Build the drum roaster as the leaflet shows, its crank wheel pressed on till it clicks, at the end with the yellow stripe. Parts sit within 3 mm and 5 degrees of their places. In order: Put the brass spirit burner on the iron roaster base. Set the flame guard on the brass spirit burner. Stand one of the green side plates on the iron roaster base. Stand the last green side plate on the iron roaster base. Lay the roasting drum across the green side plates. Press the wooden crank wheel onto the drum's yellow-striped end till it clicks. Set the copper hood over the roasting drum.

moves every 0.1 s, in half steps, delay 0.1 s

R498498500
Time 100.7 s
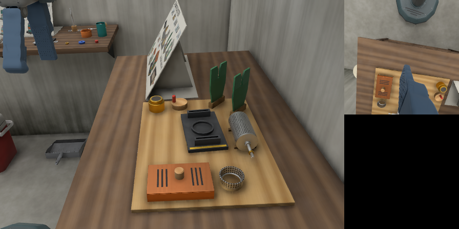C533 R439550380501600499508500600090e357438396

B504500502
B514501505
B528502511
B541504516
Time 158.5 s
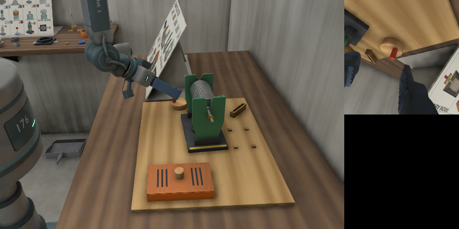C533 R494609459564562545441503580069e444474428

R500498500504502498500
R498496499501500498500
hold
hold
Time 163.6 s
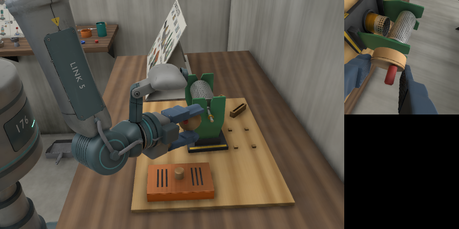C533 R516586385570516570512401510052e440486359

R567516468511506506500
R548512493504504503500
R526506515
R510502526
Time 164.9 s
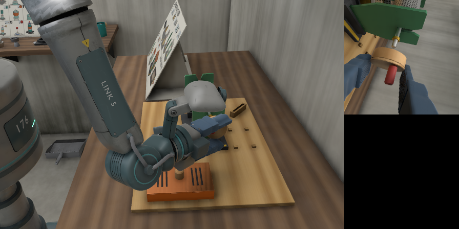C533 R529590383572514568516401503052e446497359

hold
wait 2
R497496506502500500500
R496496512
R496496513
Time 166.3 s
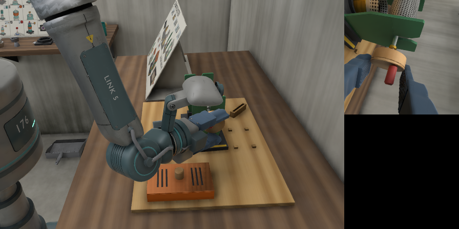C533 R529590388572513569516401502052e447495362

R498498514
R498496514
R496496513
R496496513
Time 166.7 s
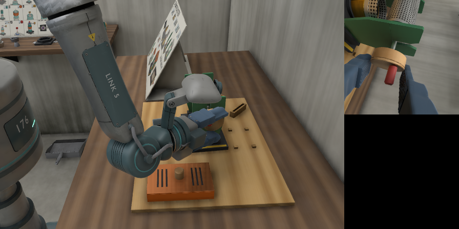C533 R529590390572513569516401502052e447495364

R496496513
hold
R497498508
hold
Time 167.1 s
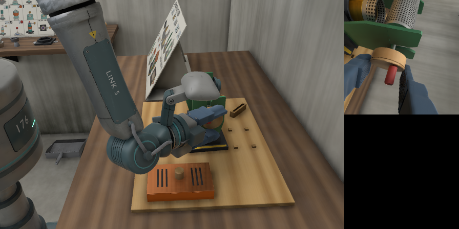C533 R528590392572513568516401502052e447494365

hold
R498496498498500500500
R497494491496502499500
R498496486
R500498486
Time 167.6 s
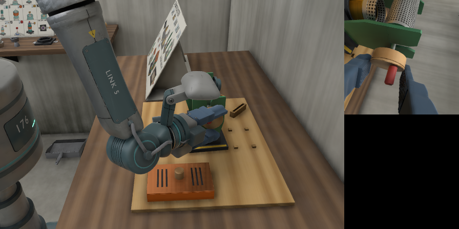C533 R528589391572514568516401503052e447494364

R499498494
R497498504
R497498508
R497500506500500498500
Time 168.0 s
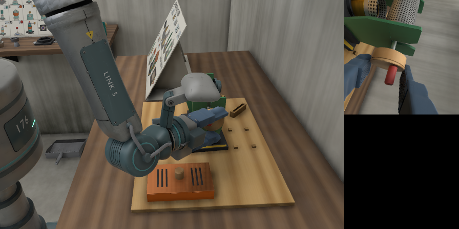C533 R528589389572514568516401502052e447494363

hold
hold
hold
hold
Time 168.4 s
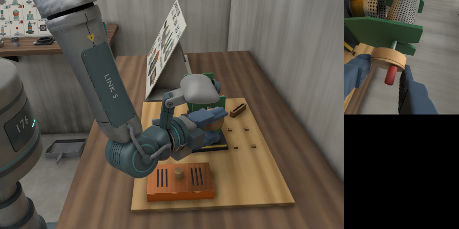C533 R528590390572512568516401501052e447495363

R497498504498500500513
hold
hold
hold
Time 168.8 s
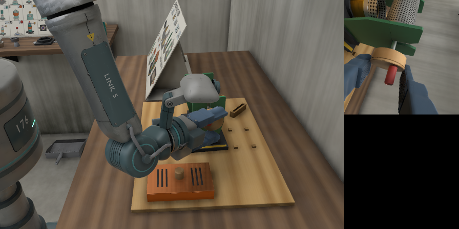C533 R528590390572512568516401502053e447495363

hold
R498496502500500500500
hold
hold
R493492493
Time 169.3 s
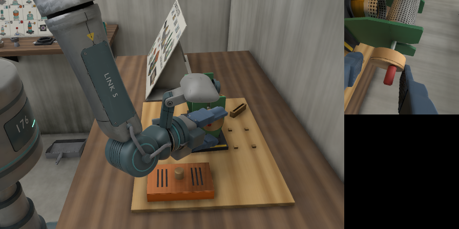C533 R528590390572513568516401502065e447495364

R485488481
R470486459498498500500
R458486445492498499500
R455490450481496493500
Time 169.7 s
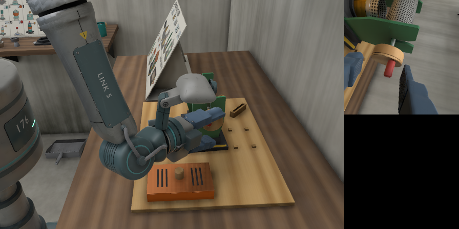C533 R525588386572513568516401503065e445493360

R461494467471492489500
R468500485465490488500
R471500491463490489500
R471500492464492489500
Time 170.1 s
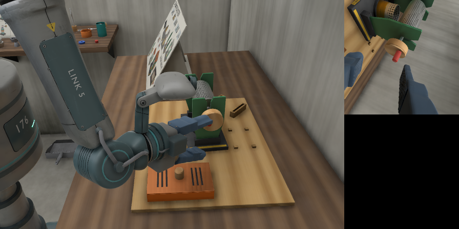C533 R517588377570521568509403521065e439488355

R471498492464492488500
R471500493466490488500
R473500494466490488500
R473500491464492489500
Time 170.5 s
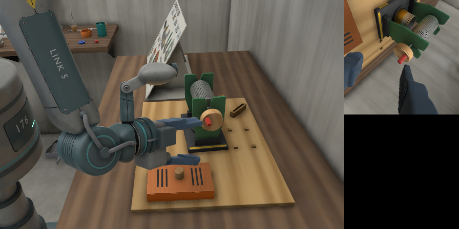C533 R512588375569533565499411546065e435481356

R472500490464492488500
R471502492466490488500
R473506492465490490500
R475508492464492489500
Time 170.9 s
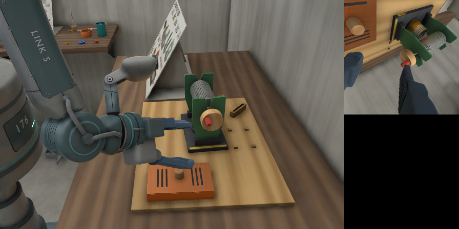C533 R506589373568543559488426567065e431474357

R475510492464492488500
R477514492463490489500
R479518493465490490500
R481520495466492489500
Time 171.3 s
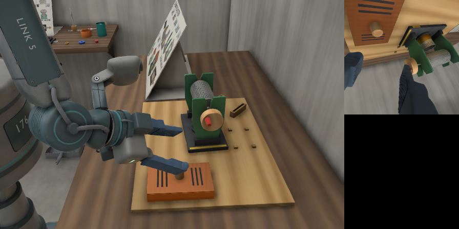C533 R502592371569551551478448582065e429470358

R481522494463492489500
R483520494464492488500
R485522495465492489500
R487524495465492489500
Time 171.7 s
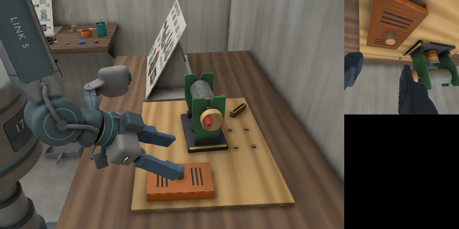C533 R498596369571557541469473591065e428469359

R489522495466492490500
R490516496475492492500
R492510498484494494500
R496504499491498496500
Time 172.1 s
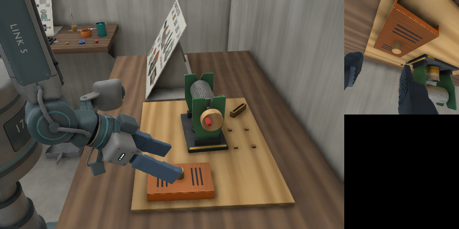C533 R496601368573560532462496593065e430470360

R498498502
hold
hold
R509512505500500500473
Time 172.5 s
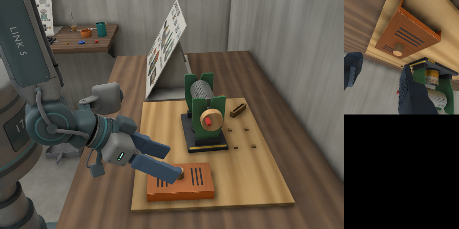C533 R496602367574561530461501592065e430471360

R520528509
R531542514
R535544515
R530534511
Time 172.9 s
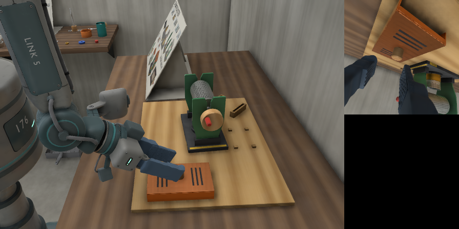C533 R500608369573561531461500592038e435476360

R521520507
R509508503
hold
hold
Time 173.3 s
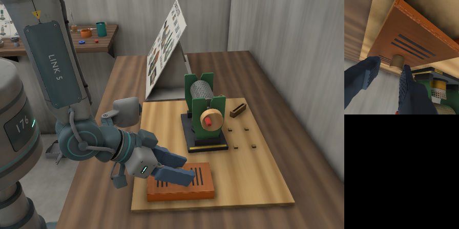C533 R505613370573561531461500592038e439482361

hold
R497496501500500500471
hold
hold
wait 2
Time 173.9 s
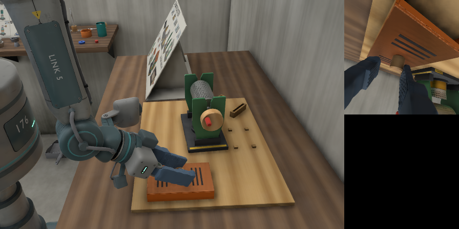C533 R505613370573561531461500592038e439482361

hold
hold
hold
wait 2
R499478502
